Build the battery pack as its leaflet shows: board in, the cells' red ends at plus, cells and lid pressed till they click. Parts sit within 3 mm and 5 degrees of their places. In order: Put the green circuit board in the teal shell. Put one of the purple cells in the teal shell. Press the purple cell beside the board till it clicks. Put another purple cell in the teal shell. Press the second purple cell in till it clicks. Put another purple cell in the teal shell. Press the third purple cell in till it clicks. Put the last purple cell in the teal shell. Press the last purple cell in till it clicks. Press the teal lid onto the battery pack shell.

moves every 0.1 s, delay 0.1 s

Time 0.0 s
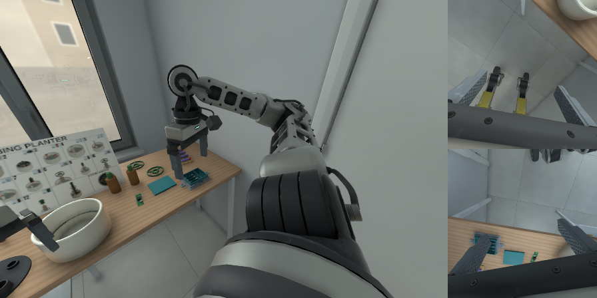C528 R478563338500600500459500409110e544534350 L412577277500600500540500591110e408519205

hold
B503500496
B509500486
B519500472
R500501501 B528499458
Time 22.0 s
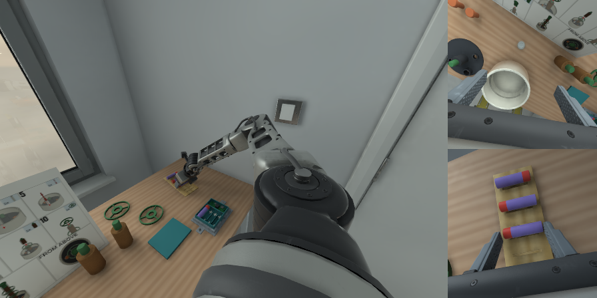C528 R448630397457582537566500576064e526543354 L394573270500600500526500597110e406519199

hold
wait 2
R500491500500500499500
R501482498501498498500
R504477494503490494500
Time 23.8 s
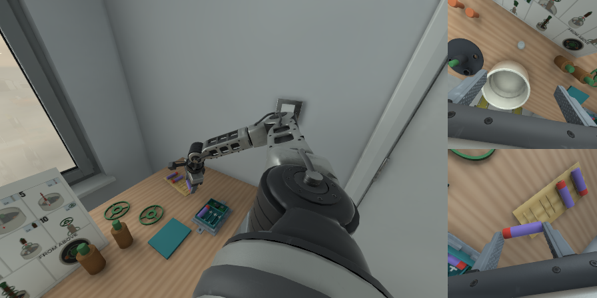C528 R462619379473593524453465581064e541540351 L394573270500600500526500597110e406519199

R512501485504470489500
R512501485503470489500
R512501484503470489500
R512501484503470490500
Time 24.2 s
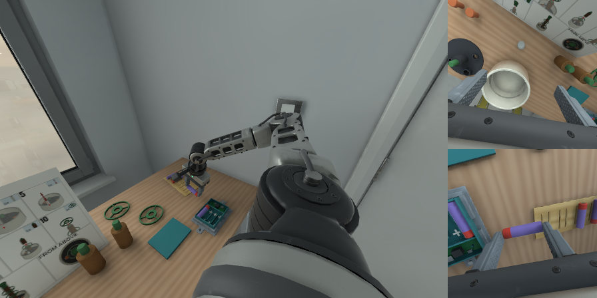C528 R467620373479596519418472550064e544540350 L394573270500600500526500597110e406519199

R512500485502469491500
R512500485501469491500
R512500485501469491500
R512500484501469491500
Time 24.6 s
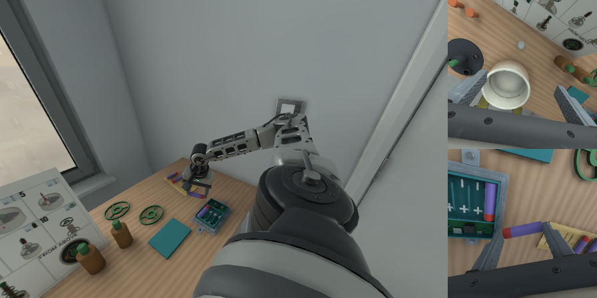C528 R472620366485598513402484507064e547540349 L394573270500600500526500597110e406519199

R512500484500469492500
R512500485499469493500
R512501485499469493500e505503497
R512501485499469493500e505504497
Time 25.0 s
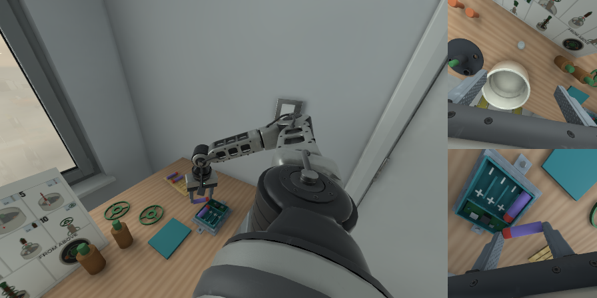C528 R477620359491599507408495462064e549540348 L394573270500600500526500597110e406519199

R511500484498469494500e505503497
R510499486497471495500e504500497
R510500488497475496500e503500497
R508503491498481497500e502501498
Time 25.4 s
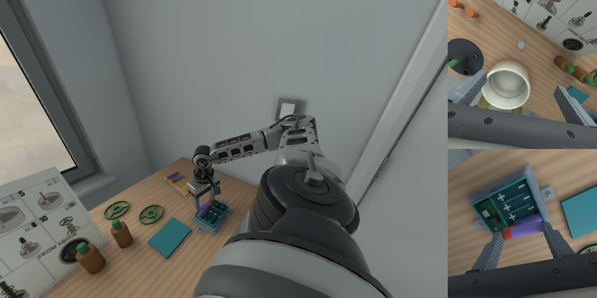C528 R482619353497600502433499426064e551541347 L394572270500600500526500597110e406519199

R505505493499487498500
hold
R500502499
R500500500500500500500
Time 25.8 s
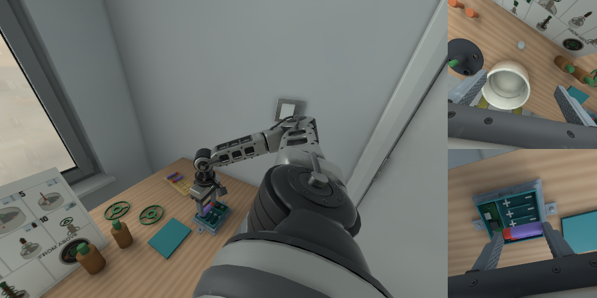C528 R484621351500600500445500416064e552542347 L394573270500600500526500597110e406519199

R500500500
hold
hold
R500507501500499500500
R500514501
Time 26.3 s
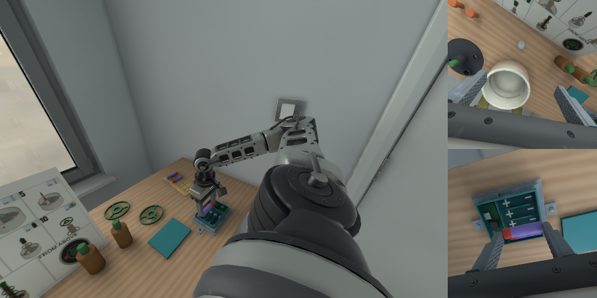C528 R484621351499600500445500416064e552542347 L394572270500600500526500597110e406519199

R500516500
R500513499500500500510
R500507500500500500508
hold
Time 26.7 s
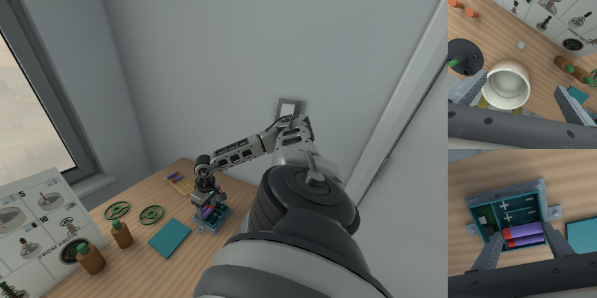C528 R484627351500600500446500416073e549541348 L394572270500600500526500597110e406519199

R500500500
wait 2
R500496500
R500492500
R500493500
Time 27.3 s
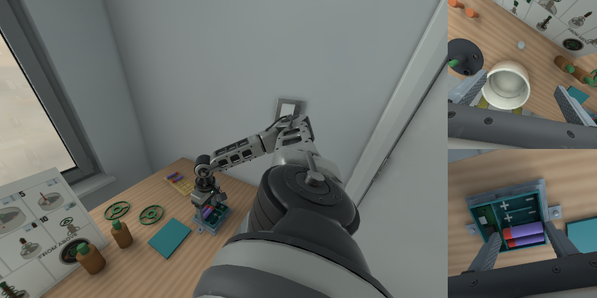C528 R484626351500600500446500416072e549541348 L394572270500600500526500597110e406519199

R500497500
hold
R499500500500500500464
hold
hold
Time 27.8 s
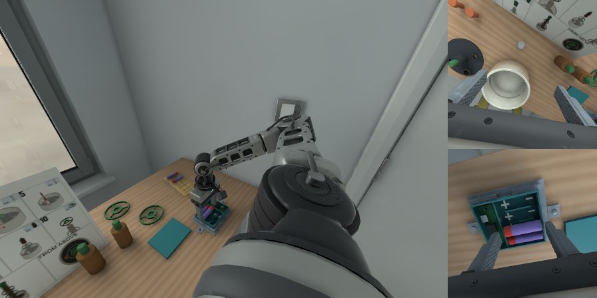C528 R483625351500600500446500416072e550541348 L394572270500600500526500597110e406519199

hold
hold
hold
hold
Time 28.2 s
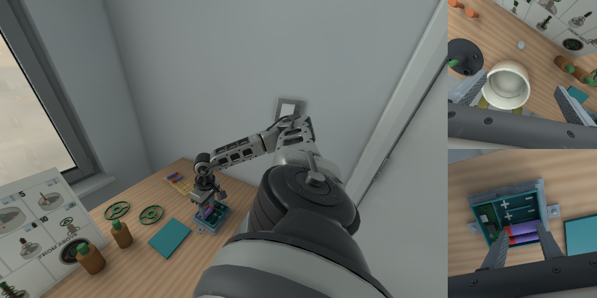C528 R483625351500600500446500416036e549541348 L394572270500600500526500597110e406519199

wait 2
R500504500
R500509500
R500511500
R501512499
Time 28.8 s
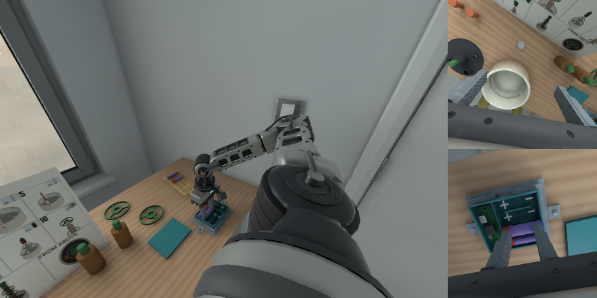C528 R483627351500600500446500416036e549541348 L394572270500600500526500597110e406519199

hold
R502507499
hold
hold
R502499499
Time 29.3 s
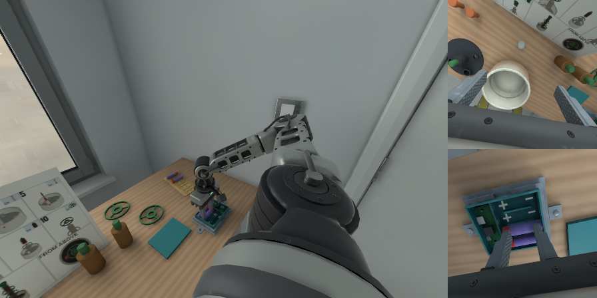C528 R483628351499600501446500416036e548541349 L394573270500600500526500597110e406519199

R500491501
R491484511502501502500
R481483523505502506500
R472490535507503508500
